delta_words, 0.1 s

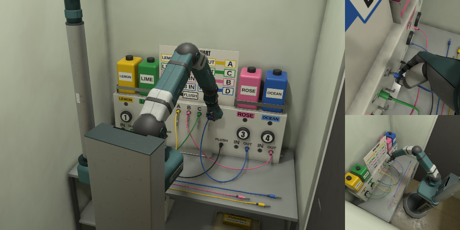R 209 820 1604, -36 72 59, 77 59 -24, 2, tips 15 36 124, 16 61 126, 7 45 63. Base. Camera 1072, 0 45 89, 100 -1 0

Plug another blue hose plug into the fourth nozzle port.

R right 2 up 1 away 9 tipaway 0 close 2t504524490i504473488m500500500 B500500500
